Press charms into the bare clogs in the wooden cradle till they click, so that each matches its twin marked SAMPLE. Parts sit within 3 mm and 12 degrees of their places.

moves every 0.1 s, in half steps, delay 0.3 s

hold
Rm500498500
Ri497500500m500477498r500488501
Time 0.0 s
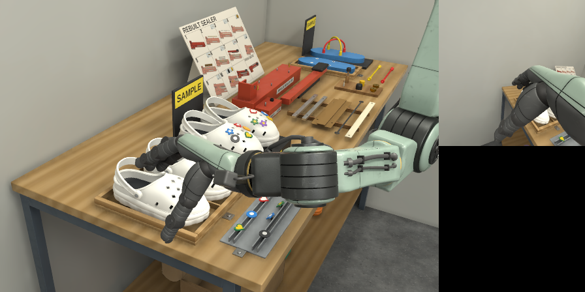C528 R477602403433574508466461585115t519487648i527625649m505626650r484626645e586592436

Ri495500500m501448482r500451492
Ri493500499m502436455r502430465
Rm502454450r503441438
Rm502480465r504473445
hold
Rm500498492r500500491
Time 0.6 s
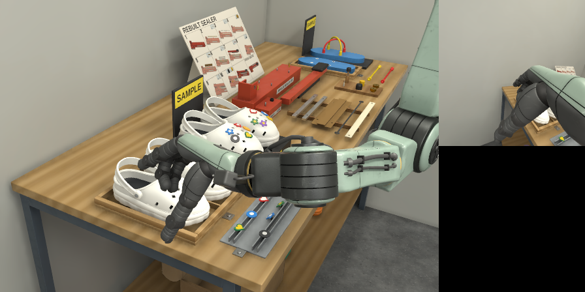C528 R477602403433574508466461586086t519487648i521622649m506563618r484563624e586592436

Rm500500494
B496500500
B486500500
B472500500
B460500499
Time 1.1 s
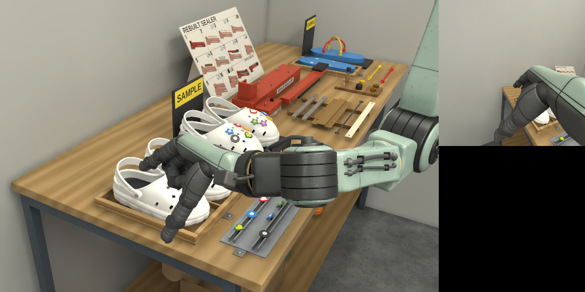C528 R477602403434574508466461586081t520487647i520621650m508552591r487549580e586592436

B453500499
B450500499
B452500500
B458500500
B468500500
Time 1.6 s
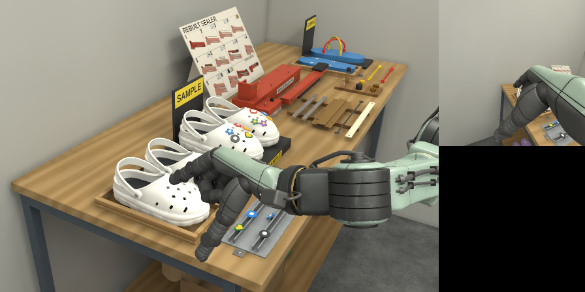C528 R492601392433574508466461586081t520487647i520621650m508553590r487549580e599592426

B480500499
hold
hold
R506508537499498496500t500501500i499500500 B500500500
R522512567502494492500t500504501i500497500
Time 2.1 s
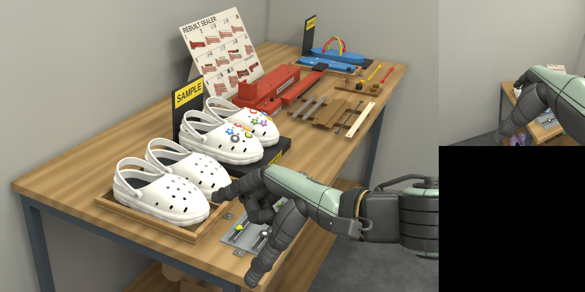C528 R507601381433574508467460586081t520487647i520621650m508553590r487549580e616592413

R533512579503492490500t500507501i500494500
R536514583501492488500t500509501i500491500
R532520591502492486500t500510501i500490500
R529522594502492486500t500511500i500490500
R530522596503492484500t500511500i500490497
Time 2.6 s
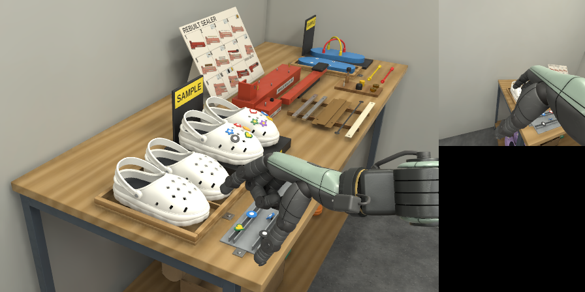C528 R512604395438578506460462583072t520493649i520615650m508553590r487549580e622596422

R534522597503492482500t500510499i500490491
R536524598502490480500t500508497i501490486
R535526600502490480500t500509490i502491484
R532528599502490480500t501511483i502491489
R530530596502490480500t502509483i501496495
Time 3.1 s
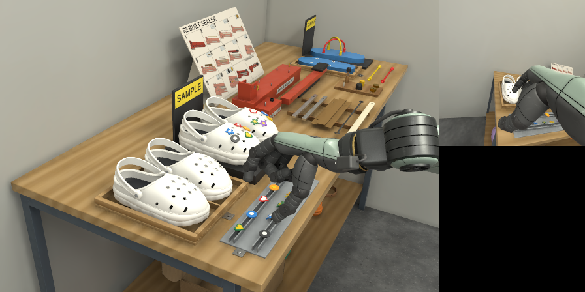C528 R522611422451587502447469579047t520509649i520597644m508553590r487549580e638599438

R531530593504490480500t502508489i501496499
R531532586503490482500t501504496i501496500
R530534584503490482500t500503499
R528534583504490480500
R524534580503490482500
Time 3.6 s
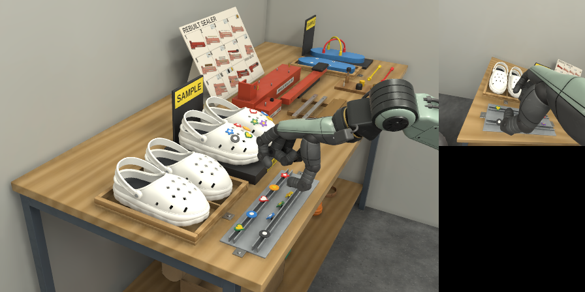C528 R531619448470595498433480572026t522524629i522587631m508553590r487549580e652599443

R524536576503488484500
R523538571502488486500t500503499i500497499m500500498r500500498
R522536567503490488500t500502500i499500500m500500499r500499500
R522536561506490493500i500499500r500500499
R522534554507490498500i500502500m500500501r500500501
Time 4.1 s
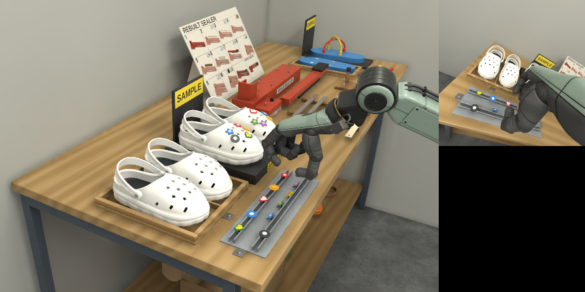C528 R540630470486599497423491563023t522526629i523584630m508553590r487549580e655599439

R521536550504492499500
R518534545504492499500
R515532540505492497500
R513532535506492495500
R510528530504494495500
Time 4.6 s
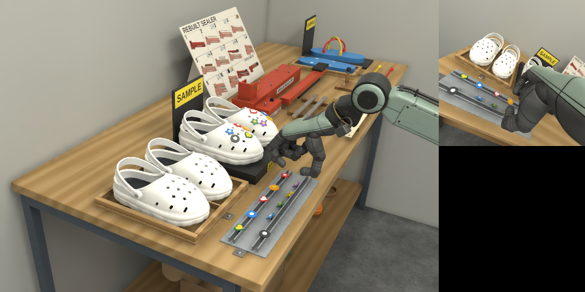C528 R546640486491600499417493555021t522528629i523584630m508553589r487548580e654599436

R507524525502494492500
R504514516
hold
hold
hold
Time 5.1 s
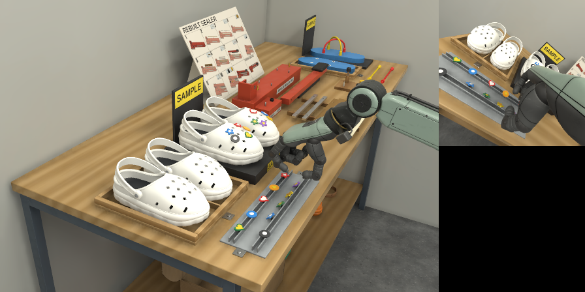C528 R549647495496600502413496549021t522528629i523584630m508553589r487548580e652599436

hold
hold
hold
hold
hold
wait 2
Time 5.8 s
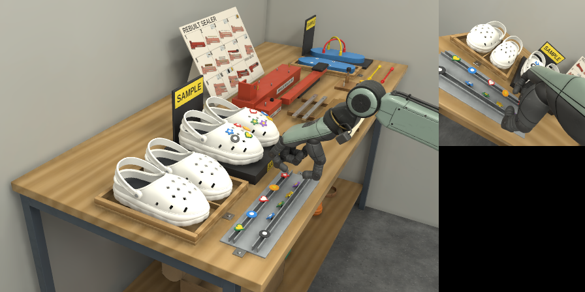C528 R549648495496600502413496549021t522528629i523584630m508553589r487548580e651599436

hold
R496498491
R492494479
R485494464
R479494452
R472494438
R467496428500500500500
R463502420
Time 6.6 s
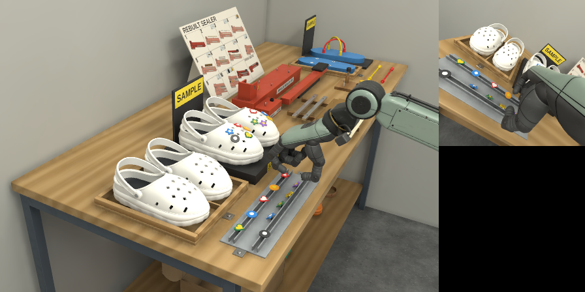C528 R547647491496600502413496549021t522528629i523584630m508553589r487548580e652599436

R463508418
R465516421
R467522428498502499500
R470520439
R477518450
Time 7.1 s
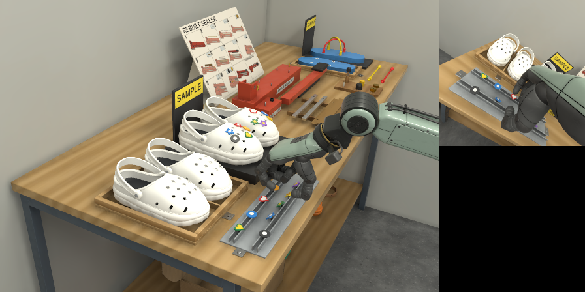C528 R538647470496600503413496549021t522528629i523584630m508553589r487548580e652599440

R485518464
R490514478
R495506490
R499502498
hold
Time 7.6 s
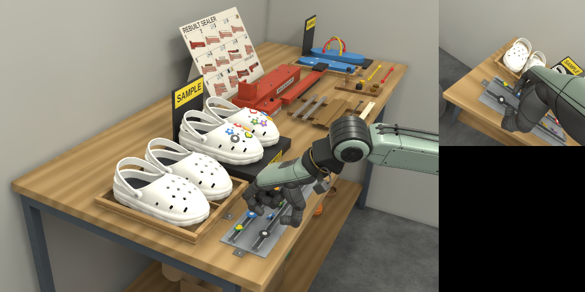C528 R531652455497600502414496550021t522528629i523584630m508553589r487548580e647599441

hold
hold
R490516497
R482532497
R488532499
R496524499
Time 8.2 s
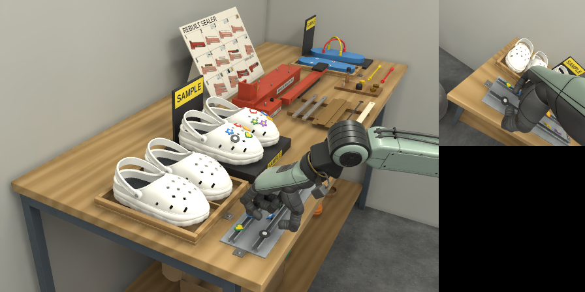C528 R530654453497600502414496550021t522528629i523584630m508553589r487548580e646599442

R500516500
R500510500
hold
hold
hold
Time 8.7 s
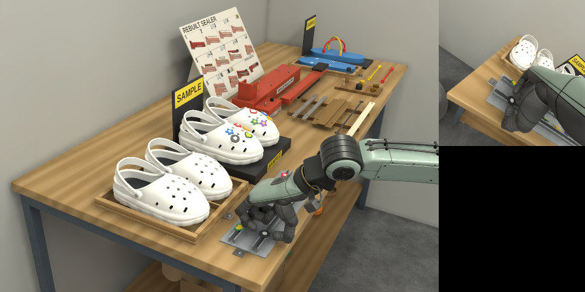C528 R527661453497600502414496550021t522528629i523584630m508553589r487548580e644599442

hold
Rt500502500i500499500
Rt500505500i500495500
hold
Ri500496500
Rt500502500i500495500
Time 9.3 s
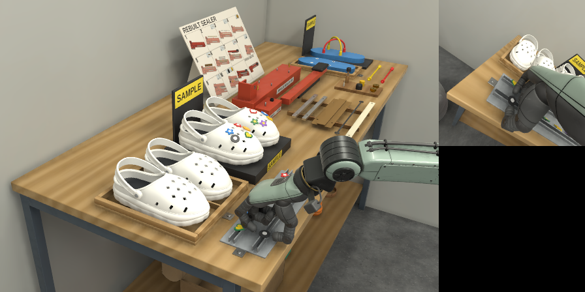C528 R527661453497600502414496550020t522529629i523584630m508553589r487548580e644599442

hold
Rt500502500i500495500
Rt500503500i500495500
Rt500503500
Rt500503500i501495500
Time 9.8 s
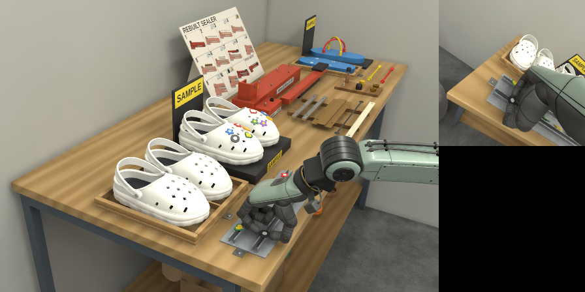C528 R527661453497600502414496550012t522534629i523576630m508553589r487548580e644599442

Rt500500499i500499499m500500499r500500499
Rt500501498i500498498m500500496r500500497
Rr500500496
Rt501503499i501496499m500500496
Rm500500496r500500497
Rm500500496r500500497
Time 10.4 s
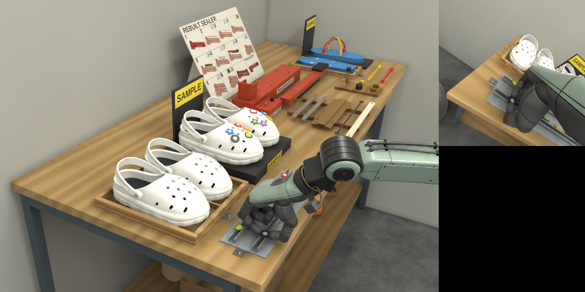C528 R527661453497600502414496550008t522536628i524573630m508553587r487548578e644599442

Ri500497499m500500496r500500497
Rr500501497
R498496501
R496488501
R487478502502496501500
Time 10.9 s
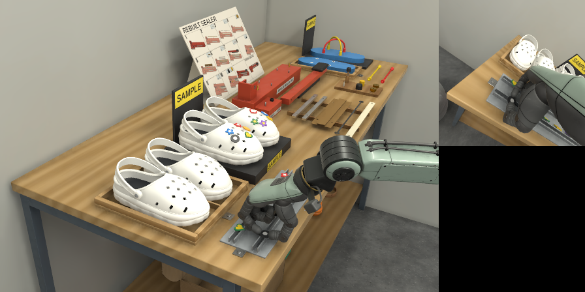C528 R527661453497600502414496550007t523537628i524572631m508553581r487549573e644599442

R478470504504494501500
R469462506506490500500
R463460506511484499500
R455462505515480498500
R450466506517476499500
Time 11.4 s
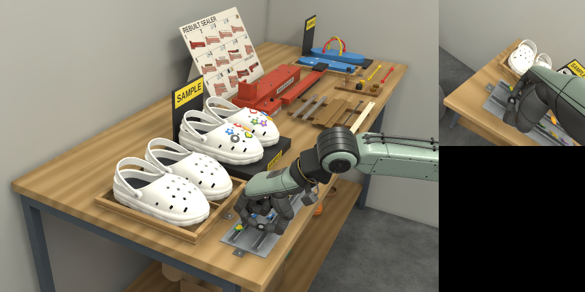C528 R524656454496600504412495547007t523537628i524572631m508553580r487549571e642599442

R448470506517472499500
R448474508520470497500
R446478507521470498500
R446480507519470499500
R446480507519470499500
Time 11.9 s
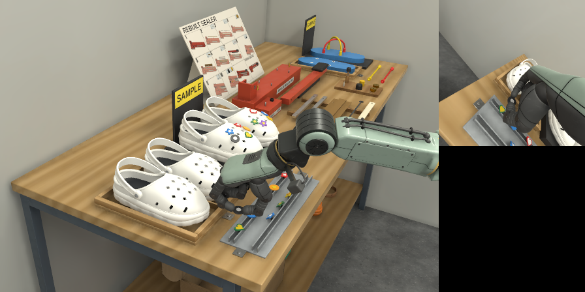C528 R511646456496598518403491525007t523537628i524572631m508553580r487549571e631599442

R447482510519470499500
R447484510519468499500
R447486510521470500500
R447488511519472499500
R448494514517472499500
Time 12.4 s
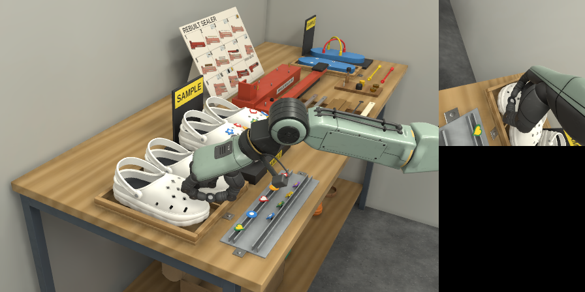C528 R495640459490593535401492494007t523537628i524572631m508553580r487549571e618596442

R454498514515478500500
R463498512510482501500
R472500511506488500500
R481502509504492499500t499502499i501496498r500501500
hold
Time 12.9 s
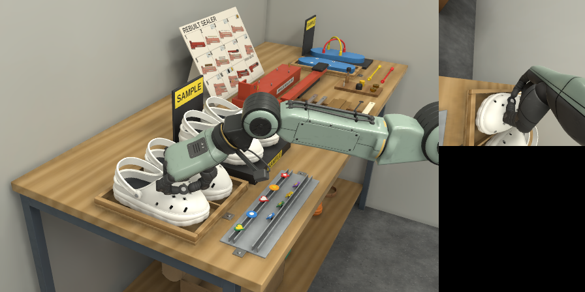C528 R481638463481586546405496468007t523537628i524572631m508553580r487549571e606592444

hold
R500500500
hold
hold
hold
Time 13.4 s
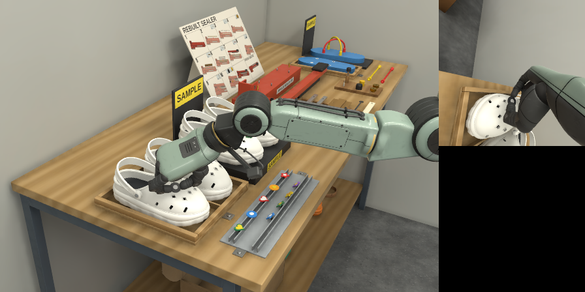C528 R477639465479585548407498463007t522537629i524572631m508553580r487550571e602591445

hold
R499504496504504495500
R496512493508508488500
R494514492508510486500
R496514493508508488500
R497510497505504491500
R499508502
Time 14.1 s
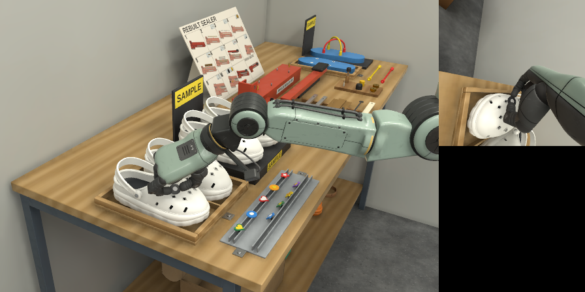C528 R477640464484585551406503466007t522537629i524572631m508553580r487550571e599589444

R501504502
R501504502
R499504502
R499506502
R499504504
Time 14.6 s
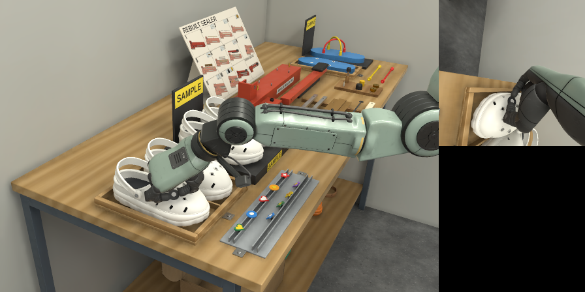C528 R477643464492584554405510470007t522537629i524572631m508553580r487550571e594587443

R499504504
hold
hold
hold
Rt500501500i500498499
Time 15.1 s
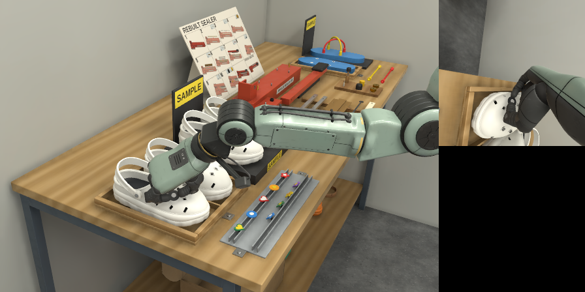C528 R476644464492584554405510470006t522537629i524572630m508553580r487550571e594587443

Rt500500499i500499500
Rt500499500i500501500
Rt500499500
Rt500498500i500502500
Ri500502500
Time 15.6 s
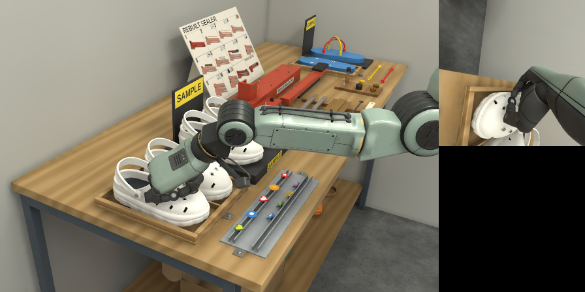C528 R476644464492584554405510470007t522536628i524572631m508553580r487550571e594587443

Rt500495500i499506500m500500502r500500501
Rt500492501i498510500m500500505r500499504
Rt500494500m500500507r500499506
Rt500498500m500500506r500499506
Ri500502500m500500504r500499504
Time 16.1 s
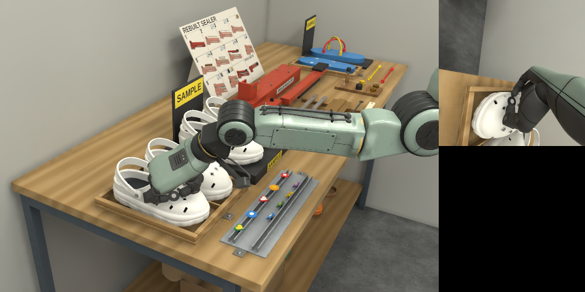C528 R476644464492584554405510470014t522532628i524577631m508553581r487550572e594587443

hold
Rm500500501
Rm500500501r500500501
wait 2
R501492496
R504486493499502502500
R509488492492510506500
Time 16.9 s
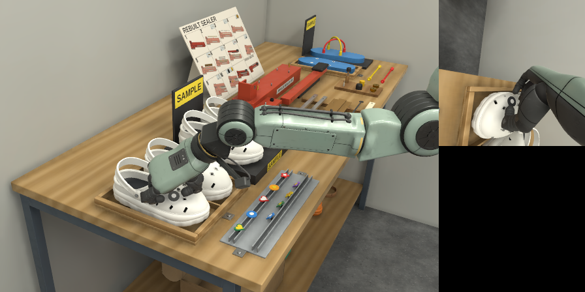C528 R476644464492584554405510470021t522528629i523584631m508553589r487549580e594587443

R513494498483518510500
R514500502478522512500
R516502503476522512500
R514502502478522512500
R514502502478522512500
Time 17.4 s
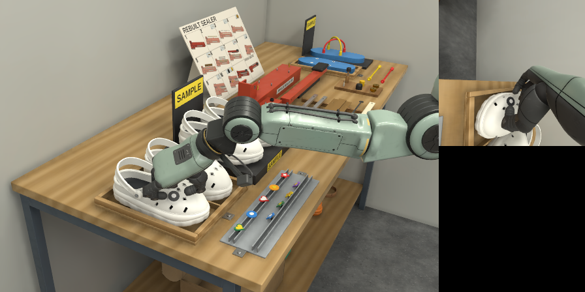C528 R479642463492588547402503478021t522528629i523584631m508553589r487549580e597589443

R514502502478522512500
R514502502478522510500
R512504501478522510500
R510504503480520511500
R507508504488512507500
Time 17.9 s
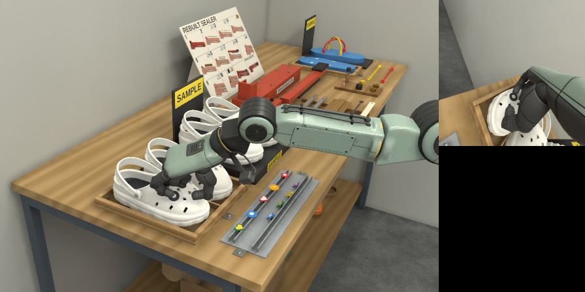C528 R483643463489595529401488501021t522528629i523584631m508553589r487549580e604592444

R503512505
R502520507501502496500
R506530508500502494500
R510542509498502491500
R513554512500502487500
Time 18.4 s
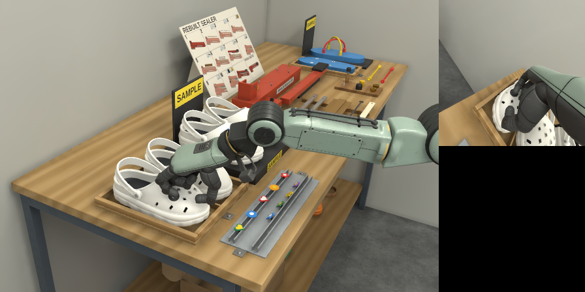C528 R484645463486597518403483514021t522528629i523583630m508553589r487549580e608593445

R514564515501502484500i499501504
R518572516499502483500i499501506
R519572514i499501508
R521572514i498501510
hold
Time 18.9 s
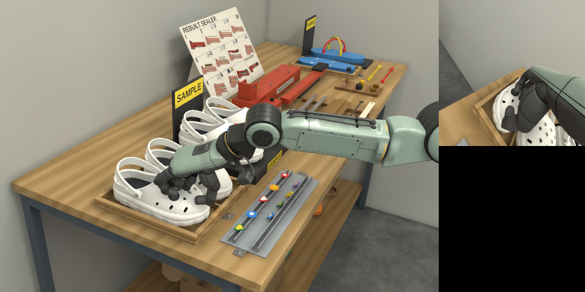C528 R484646464487597520402484515021t522528629i523584625m508553589r487549580e606592445

Ri498501511
R519570514i498501511
R516554511497502482500i498501511
R511536505497502489500
R504518499498502493500i499500508
